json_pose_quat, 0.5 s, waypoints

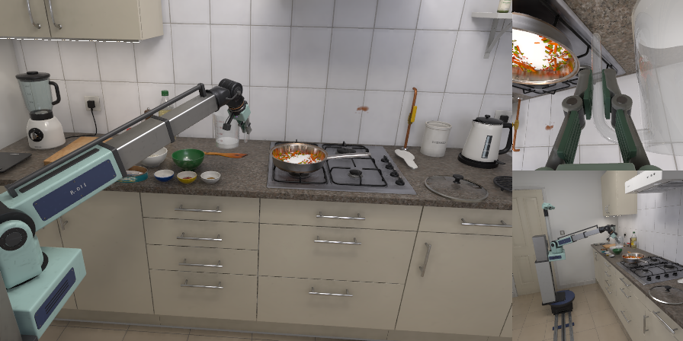R 815 -525 220, 52 -23 -82, 44 90 3, 9. Base. Camera -665 -646 692, 91 5 -41, 6 -100 2
{"arm": {"position": [0.815, -0.525, 0.220], "rotation": [0.293, 0.223, 0.928, -0.052], "gripper": 0.009}, "base": [0.000, 0.000, 0.000]}

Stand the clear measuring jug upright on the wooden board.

{"arm": {"position": [0.878, -0.328, 0.215], "rotation": [0.298, 0.138, 0.944, -0.022], "gripper": 0.000}}
